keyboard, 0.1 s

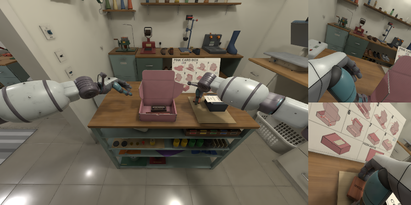R 352 515 655, 1 100 1, 48 -2 88, 78, tips 21 9 153, 30 107 155, 6 107 154. L -166 379 574, 76 62 19, 25 0 -97, 48, tips 21 -24 153, 30 -92 154, 6 -92 154. Base. Head 0 40. Camera 1363, 0 64 77, 100 0 0

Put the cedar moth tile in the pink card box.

R> x10 thumb 0 2 0 index 0 -2 0 middle 0 -2 0
